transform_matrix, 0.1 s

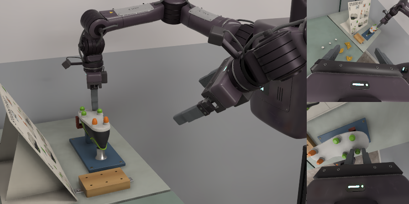R 512 -465 150, 0 0 -100, -18 -98 0, 24. L 457 205 377, 36 -75 -55, -72 -60 36, 110. Base. Camera 809 945 656, -32 -89 -33, -94 34 -1
right matrix: 0.985 -0.175 0.005 0.512 -0.175 -0.985 0.000 -0.465 0.005 -0.001 -1.000 0.150; gripper: 0.024
left matrix: 0.599 -0.715 0.360 0.457 -0.264 -0.601 -0.755 0.205 0.756 0.357 -0.548 0.377; gripper: 0.110
base: 0.000 0.000 0.000

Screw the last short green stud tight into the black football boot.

right matrix: 0.957 0.290 0.003 0.512 0.290 -0.957 -0.003 -0.466 0.002 0.004 -1.000 0.150
left matrix: 0.598 -0.716 0.361 0.457 -0.263 -0.600 -0.755 0.204 0.757 0.356 -0.547 0.376
